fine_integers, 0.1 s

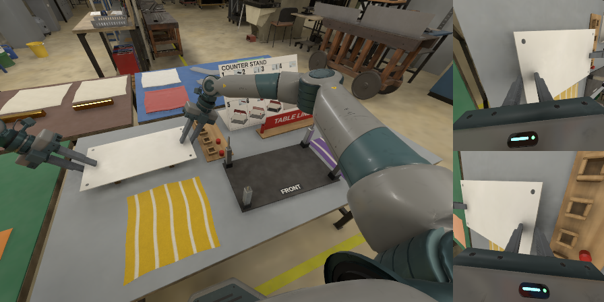R 711 -36 47, -4 53 -84, 6 -84 -53, 31. L 685 333 47, 3 -54 -84, 6 -84 54, 32. Base. Camera 136 -24 553, 66 -22 -72, -31 -95 0
71067,-3576,4676,-25761,-856,275,3080,68464,33250,4719,25688,963,204,3241,0,0,0

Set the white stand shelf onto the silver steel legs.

70856,-4737,9486,-25830,-867,253,2227,68465,31473,9398,25836,913,276,2226,-4,5,3
